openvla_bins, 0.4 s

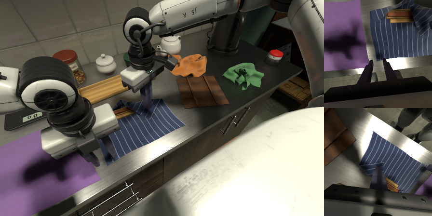R -51 -12 519, 0 64 77, -61 61 -51, 0. L -158 134 402, -1 64 77, 85 -40 35, 36. Base. Head -32 50. Camera 1348, 0 -64 -77

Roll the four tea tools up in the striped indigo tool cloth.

130 145 138 128 129 129 0 140 139 144 128 128 128 71 128 128 128 128 128
